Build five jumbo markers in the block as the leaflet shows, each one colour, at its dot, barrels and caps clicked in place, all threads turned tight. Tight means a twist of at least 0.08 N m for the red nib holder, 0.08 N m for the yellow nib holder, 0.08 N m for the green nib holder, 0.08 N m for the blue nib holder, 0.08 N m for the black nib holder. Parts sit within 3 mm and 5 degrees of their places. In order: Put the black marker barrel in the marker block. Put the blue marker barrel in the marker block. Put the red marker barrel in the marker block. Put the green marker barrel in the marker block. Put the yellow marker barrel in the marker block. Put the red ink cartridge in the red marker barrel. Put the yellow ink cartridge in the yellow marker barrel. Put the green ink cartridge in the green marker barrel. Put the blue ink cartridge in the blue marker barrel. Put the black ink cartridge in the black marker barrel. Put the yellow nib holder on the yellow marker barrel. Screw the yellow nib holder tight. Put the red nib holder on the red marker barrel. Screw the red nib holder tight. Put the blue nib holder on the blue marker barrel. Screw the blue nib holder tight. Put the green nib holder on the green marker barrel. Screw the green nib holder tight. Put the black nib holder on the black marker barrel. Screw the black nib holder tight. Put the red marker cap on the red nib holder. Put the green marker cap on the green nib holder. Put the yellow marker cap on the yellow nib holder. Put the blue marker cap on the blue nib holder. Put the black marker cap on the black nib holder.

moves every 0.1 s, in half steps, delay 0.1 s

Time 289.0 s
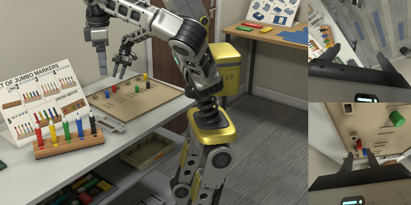C528 R442714730467585458579500438040e514634717 L456607514500600500512500401110e518578488

hold
hold
R491520488
R482542477
R479554472
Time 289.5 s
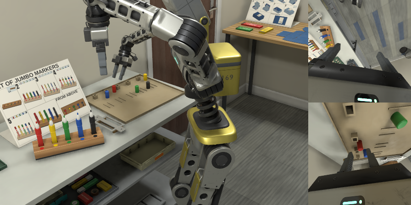C528 R441715729467585459579501438040e513636717 L456607514500600500512500401110e518578488

R482550476
R485538481
R489526488
R494512493
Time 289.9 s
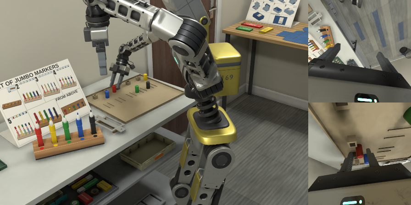C528 R437726724467585459579500438040e509643715 L456607514500600500512500401110e518578488

R500504498
hold
R500500500500500498460
hold
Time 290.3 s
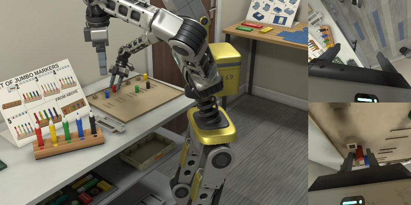C528 R436727723467585459579500438040e508644715 L456607514500600500512500401110e518578488

hold
hold
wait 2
R500472500
R499440496
